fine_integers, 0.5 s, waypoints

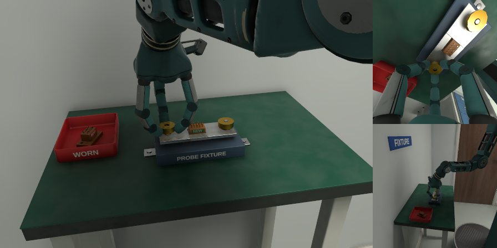R 333 351 61, 0 0 -100, -80 -60 0, 25, tips 0 -20 154, 19 11 154, -18 11 154. Base. Camera -102 129 326, 81 34 -48, 37 -93 -4
33261,35080,6058,-28079,14036,-28,2497,0,-1979,15369,1859,1073,15379,-1827,1055,15418,0,0,0

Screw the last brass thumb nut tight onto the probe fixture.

33168,35073,5957,-17940,25831,61,722,0,370,13846,-1163,-697,13132,1314,-727,12993,-2,0,4
